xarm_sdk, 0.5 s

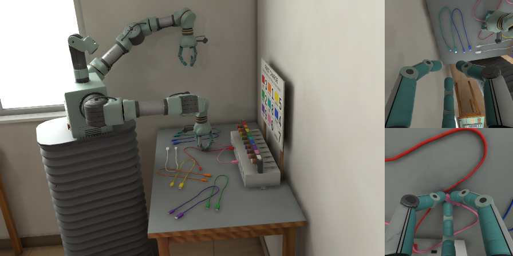R 556 -51 14, 2 2 -100, 67 74 3, 10, tips 0 -15 144, 12 4 143, -11 5 143. L 598 177 407, 0 0 -100, 0 -100 0, 30, tips 0 23 147, 20 -11 147, -20 -11 147. Camera -117 -1737 902, 32 86 -39, 93 -37 -7
right.set_servo_cartesian([555.6, -51.1, 14.1, 178.2, 0.1, 137.7])
right.set_gripper_position(60)
right.move_thumb(0.0, -14.6, 143.6)
right.move_index(11.5, 4.3, 142.9)
right.move_middle(-11.3, 4.6, 143.5)
left.set_servo_cartesian([598.4, 177.0, 407.0, -179.9, 0.1, 0.0])
left.set_gripper_position(177)
left.move_thumb(0.0, 22.8, 146.9)
left.move_index(19.6, -11.3, 146.7)
left.move_middle(-19.9, -11.5, 146.6)

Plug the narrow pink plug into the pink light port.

right.set_servo_cartesian([556.0, -49.2, 22.8, 177.6, -0.1, 137.7])
right.set_gripper_position(0)
right.move_thumb(0.0, -2.2, 137.7)
right.move_index(-4.0, -2.1, 134.6)
right.move_middle(5.2, -2.8, 133.3)
left.set_servo_cartesian([600.2, 178.1, 406.2, -179.9, 0.1, 0.1])
left.set_gripper_position(183)
left.move_thumb(0.0, 23.0, 146.5)
left.move_index(20.2, -11.8, 146.7)
left.move_middle(-20.1, -11.8, 146.7)
